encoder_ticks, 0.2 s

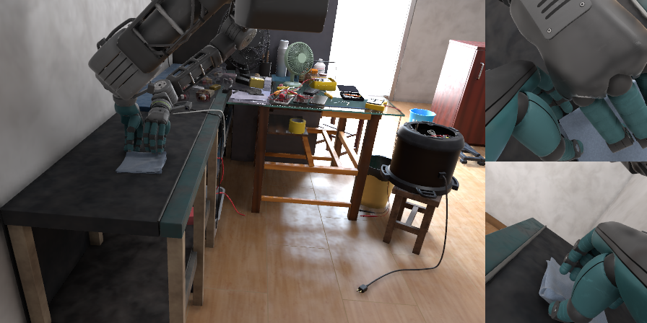R joints 7 52 -55 97 123 -43 -107, 293 -114 656, -1 48 -88, -3 88 48, 38, tips 15 20 125, 21 73 125, 4 73 126, -13 74 121. L joints 46 -2 -87 69 49 -71 -15, 372 -119 655, -1 47 -88, -3 88 47, 38, tips 15 -21 125, 21 -73 125, 4 -73 125, -12 -74 122. Torso joints 313. Base. Camera 57 886 1097, -1 -91 -42, -100 -2 6
2130,2636,1422,3152,3450,1559,829,38,15,20,125,21,73,125,4,73,126,-13,74,121,2570,2022,1060,2832,2605,1245,1880,38,15,-21,125,21,-73,125,4,-73,125,-12,-74,122,313,0,0,2048

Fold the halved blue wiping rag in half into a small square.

2129,2670,1429,3182,3463,1557,836,38,15,20,124,21,73,126,4,74,125,-13,74,121,2583,2003,1064,2830,2612,1230,1889,37,15,-21,125,21,-74,125,4,-73,125,-13,-73,121,312,0,0,2048
